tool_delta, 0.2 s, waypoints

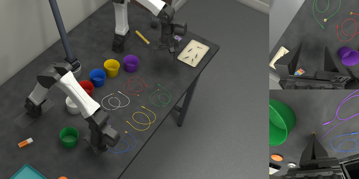R -49 1442 909, -1 100 2, 80 0 60, 0. L 296 1341 1358, 10 97 -22, -99 11 2, 75. Camera 1457, 8 76 65, 99 -10 0

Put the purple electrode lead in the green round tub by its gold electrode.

R504498490501503500524
